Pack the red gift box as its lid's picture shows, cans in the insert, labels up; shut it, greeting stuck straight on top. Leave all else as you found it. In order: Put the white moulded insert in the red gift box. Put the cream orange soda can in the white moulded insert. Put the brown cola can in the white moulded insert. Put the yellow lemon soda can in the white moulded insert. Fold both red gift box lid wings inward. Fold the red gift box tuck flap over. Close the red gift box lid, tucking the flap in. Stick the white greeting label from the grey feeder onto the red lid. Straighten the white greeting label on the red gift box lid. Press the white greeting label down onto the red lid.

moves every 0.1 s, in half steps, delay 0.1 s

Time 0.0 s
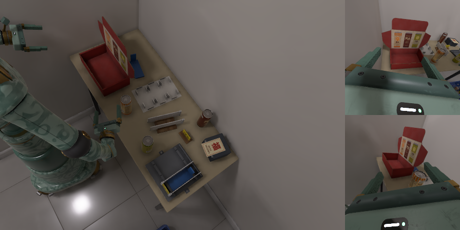C564 R458762375488507599590458514110e449689307 L379732450588529538537508407110e274696388

hold
R499498502501498498500
R496492512502494491500
R489484527506486479500
R482474542510474465500
R473464553516464451500
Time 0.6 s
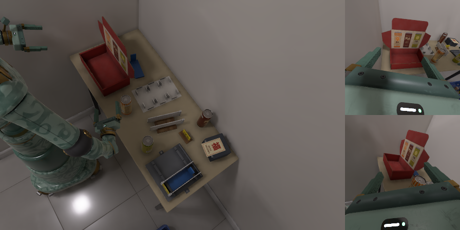C564 R455759380478505597580444521110e451688309 L379732450588529538537508407110e274696388

R470454560521456438500
R467448563530448421500
R467442561540442409500
R470442553551438397500
R478442547561432388500
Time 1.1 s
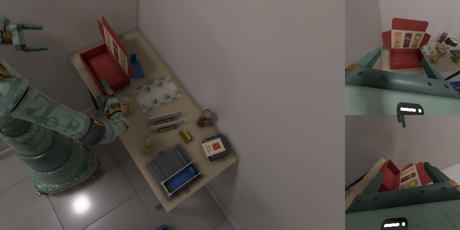C564 R447745396438509578505401516110e462680318 L379732450588529538537508407110e274696388

R492446539572426381500
R510450536581420376500
R531452532587416372500
R553450532589410372500
R573446537587408375500
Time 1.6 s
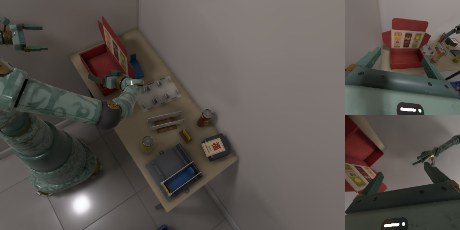C564 R452731406425550543439473426110e475663326 L379733450588529538537508407110e274696388

R590438544584404375500
R599426549578404380500
R603414551568408386500
R598402553559412388500
R593392551550418392500
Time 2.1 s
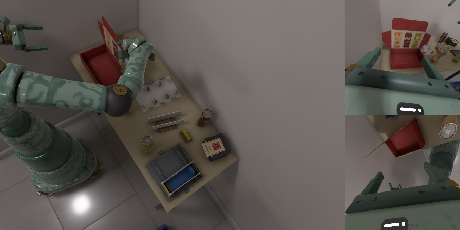C564 R478710420469584543543553427110e483644328 L379733450588529538537508407110e274696388

R579390545540430402500
R566394540531440412500
R549406531523452426500
R537422524518464442500
R525442517511476460500
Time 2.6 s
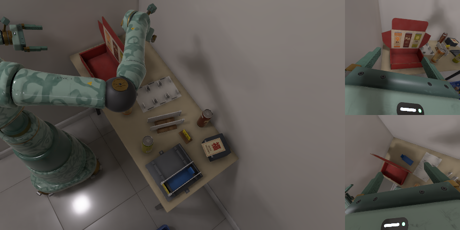C564 R494683430506579561597510478110e485633325 L379732450588529538537508407110e274696388

R514466508506486477500
R505486504
R500496500501500498500
hold
hold
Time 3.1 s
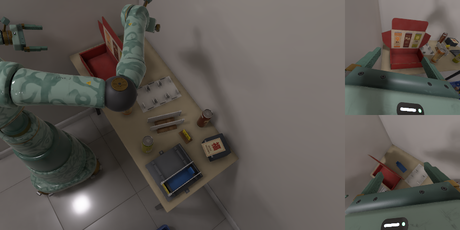C564 R496679431510576564599500484110e485631325 L379733450588529538537508407110e274696388

hold
B499498502
B498493505
B496488509
B494483513
B492479516
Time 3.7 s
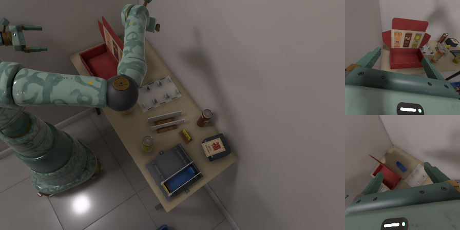C564 R496679431509577564599500486110e489632324 L379733448587529539539508408110e276696382

B490474519
B489470522
B488467525
B488466526
B487463528
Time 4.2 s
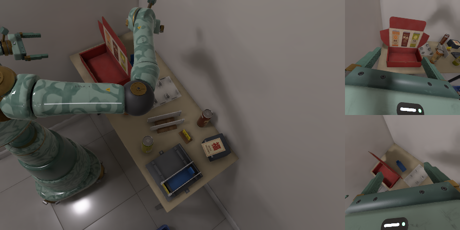C564 R500679429504576564600500494110e501632322 L382732436584529546546508412110e284696362

B487461529
B486460530
B486462529
B486462529
B487463528
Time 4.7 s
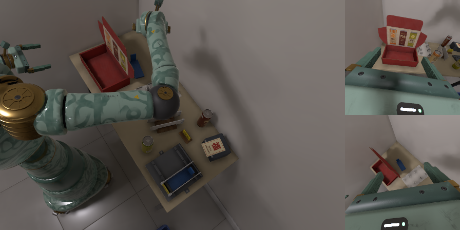C564 R504679427497576564600500505110e518632321 L387732421578529555556508417110e298696337

B488465526
B489468524
B490472521
B491476518
B493480515
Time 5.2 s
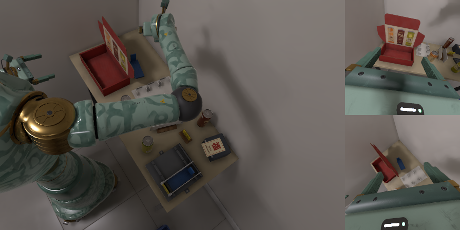C564 R509679426491576564599500514110e531632322 L392732409573529562563508423110e310696318

B495485512
B496490508
B498495504
hold
hold
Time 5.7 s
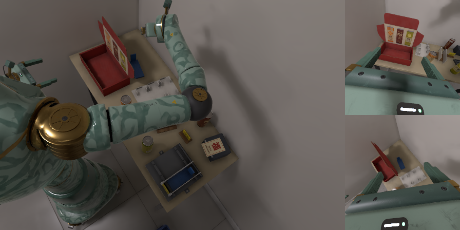C564 R510679426488576563598500518110e535632322 L394732405571529565565508425110e314696313

hold
hold
hold
hold
L500496503503500502500
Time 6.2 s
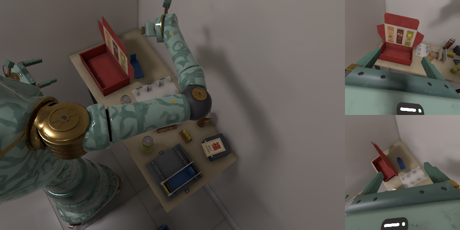C564 R510679426489576563598500518110e535632322 L394732405571529565565508425110e314696313

L501490511512502507500
L504480524523504513500
L508468535535508520500e492502532
L511452544547510527500e491500544
L513438551558510533500e491500549
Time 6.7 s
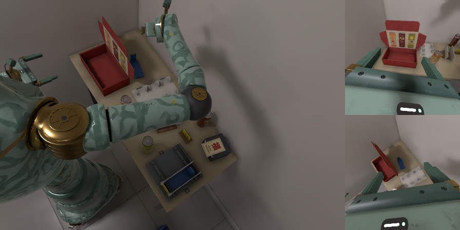C564 R510679426489576563598500518110e535632322 L395727411570524567560532426110e314696319

L516424557568510539500e492498558
L519406559580510544500
L525390556592510545500
L528374548604508549500
L531360538614506553500
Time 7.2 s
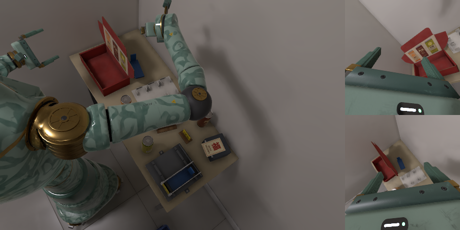C564 R510679426489576563598500518110e535631322 L400702427571500570528592472110e311695337

L536354519620504552500
L537350499631502553500
L537356476637502550500
L538366456643502548500
L536388439647502543500
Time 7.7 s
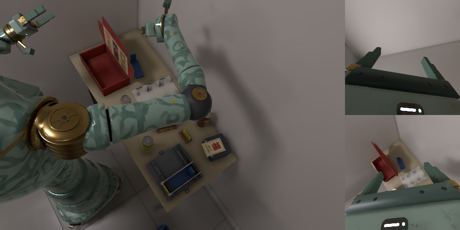C564 R510679426489576563598500518110e535632322 L410663427582464545483559579110e307684360

L531410425651502541500
L525438420654504538500
L515468423651506536500
L504496431646510532500
L491520447640514530500
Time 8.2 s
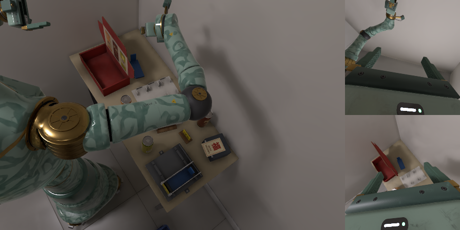C564 R510679426489576563598500518110e535631322 L417645410595471495484435575110e303669374

L479536468636518532500
L467544489630520532500
L457548509619522534500
L449546526606522534500
L442540538598522534500
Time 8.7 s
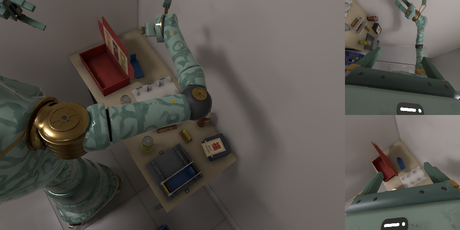C564 R510679426489576563598500518110e535632322 L409656404592531475516414452110e295647382

L438530545585522535500
L437522550573518533500
L442514551563516530500
L445506546553514530500
L453502539541510525500
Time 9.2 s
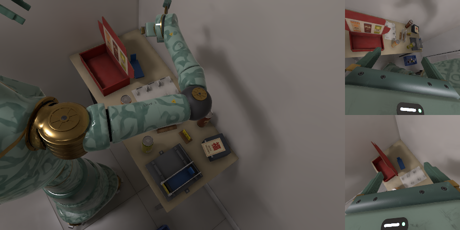C564 R510679426489576563598500518110e535632322 L393662417573568497520474405110e291636381

L462500531533508519500
L473498522523506513500
L482496513513502510500
L492498507505500504500
hold
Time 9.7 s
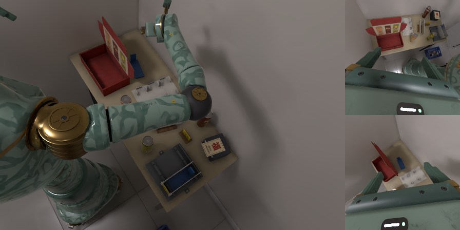C564 R510679426489576563598500518110e535631322 L385662423563577511517500401110e289632380

L501500498500500500500
hold
hold
R498502499 L498502499
R498508499e500512500 L498508499e500506500
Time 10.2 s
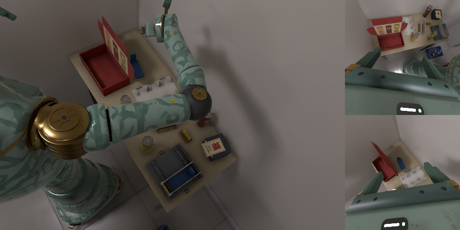C564 R510679426489576563598500518110e535632322 L385663423563577511517500401110e289633380

R500514500e500524500 L498514499e500516500
R501520498e500532500 L501520498e502526501
R501526498e498536499 L501526498e502532501
R500534500e500540500 L500532500e502538501
R498538499e500544500 L500538500e502544501
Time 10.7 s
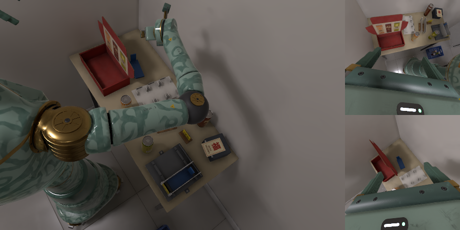C564 R510684426489576563598500518110e535638322 L385668423563577511517500401110e289638380

R498546499e500552500 L498546499e502550501
R500548500e500554500 L498548499e500550500
R500554500e500556500 L501554498e500552500
R501554498e500554500 L501554498e500552500
R500544500e500550500 L500546500e500550500
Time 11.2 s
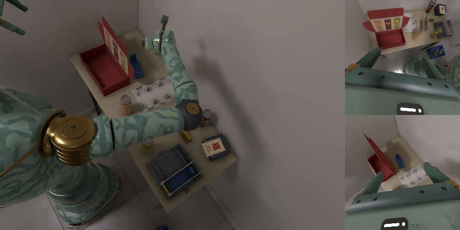C564 R510700426489576563598500518110e534655322 L385683423563577511517500401110e289654380

R498542499e500548500 L498542499e500546500
R498544499e500546500 L498542499e502544501
R500538500e500544500 L500538500e502542501
R501536498e500540500 L500536500e502540501
R500534497e500536500 L500534500e500536503
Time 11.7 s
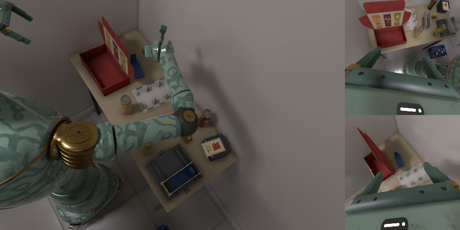C564 R510711426489577563598500518110e534667322 L385694423563577511517500401110e289666380

R500536500e502540501 L501536498e500538503
R500542500e502546501 L498542499e500544503
R500542500e502546501 L498542499e499546502
R500542500e502548501 L500542500e500546503
R500546497e502550501 L500544500e500548503
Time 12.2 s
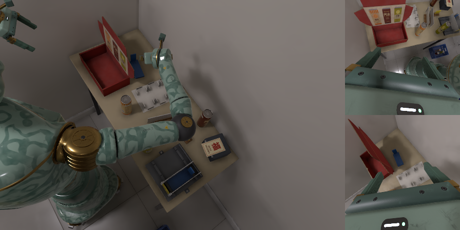C564 R510721426489576564598500518110e535676322 L385704423563577511517500401110e289675380

R500548497e502550501 L501546498e500548503
R500546500e502548501 L500546497e500548503
R500542500e502548501 L498544499e500548503
R500542500e502548501 L500544500e500548503
R500540500e502544501 L500540500e500542503
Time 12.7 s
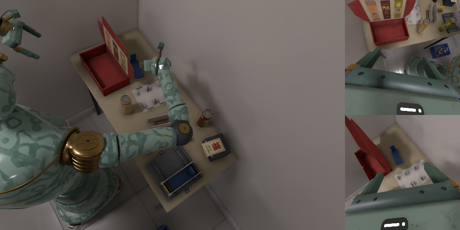C564 R510735426489576563598500518110e535693322 L385718423563577511517500401110e289691381

R498542499e502544501 L500540500e500540503
R498540499499500502500e502542501 L500538500e500540503
R498538499e502540501 L498538499e500540503
R500536500e502538501 L498538499e499538504
R500536500e504540501 L501538498e499540504
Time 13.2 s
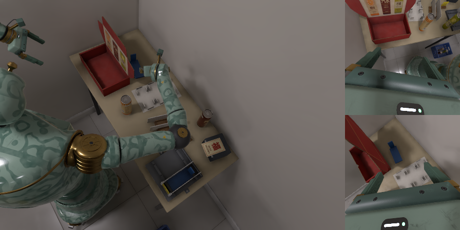C564 R510746426488577563598501518110e536704323 L385729424563577511517500401110e288702382

R500542500e504546501 L501542498e501544506
R501544498e503550500 L500544500e499548504
R501542498e503546500 L500542500e499546504
R500540500e504542501 L498540499e499542504
R500542500e503546502 L498540499e499544504
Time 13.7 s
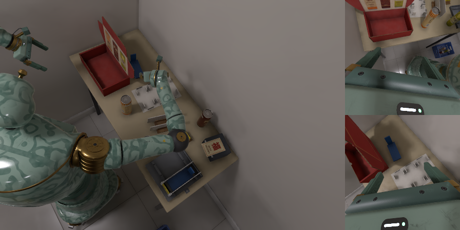C564 R510757426488577563598501518110e537716323 L385741424563577511517500401110e288714383

R500542500e503546502 L500542500e501544506
R498540499e504544501 L500540500e501542506
R498540499e504544501 L500540500e499544504
R500540497e504544501 L500540497e499544504
R501540498e504546501 L500540497e499542507
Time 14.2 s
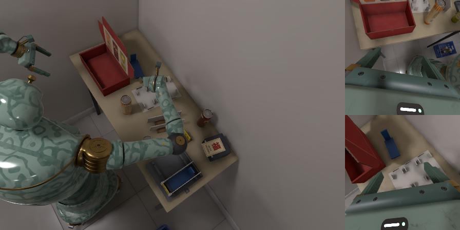C564 R510769426488577563598500518110e538728323 L385752424563577511517500401110e288726384

R500540500e504546501 L500538500e499544507
R500534500e505544504 L500534500e499542507
R498528499e506542502 L498530499e499540507
R498522499e504534501 L500522497e499532507
R500514500e502522501 L500514497e502522504
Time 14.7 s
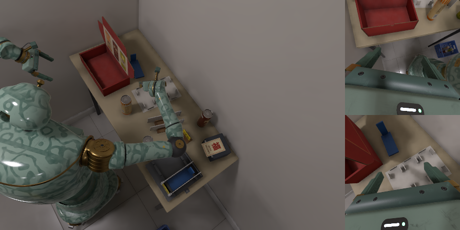C564 R510778426488577563598500518110e539740324 L385761424563577511517500401110e287737386

R501508498e500514500 L500510497e502514501
R500504497
hold
hold
hold
R508510512500494500460
